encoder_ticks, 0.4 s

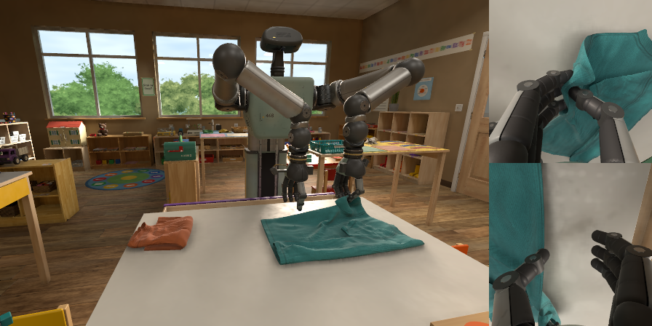R joints 108 9 -122 116 -57 4 12, 408 -32 833, 0 -2 -100, -100 0 0, 60, tips 0 -40 145, 23 38 147, 0 38 147, -23 38 147. L joints 107 29 -120 115 -65 5 12, 462 141 855, -1 1 -100, 94 34 0, 0, tips 0 5 142, 23 -4 144, 0 -13 147, -23 -5 144. Torso joints 692. Base. Camera 1166 -356 1167, -96 18 -23, 18 98 0
3278,2153,655,3362,1397,2095,2190,60,0,-40,145,23,38,147,0,38,147,-23,38,147,3270,2383,678,3351,1313,2108,2183,0,0,5,142,23,-4,144,0,-13,147,-23,-5,144,692,0,0,2048

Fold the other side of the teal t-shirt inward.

3270,2143,655,3353,1398,2092,2191,60,0,-40,145,23,37,147,0,38,147,-23,38,147,3297,2364,660,3294,1325,2150,2054,0,0,-2,139,23,-3,144,0,-3,144,-23,-3,144,692,0,0,2048
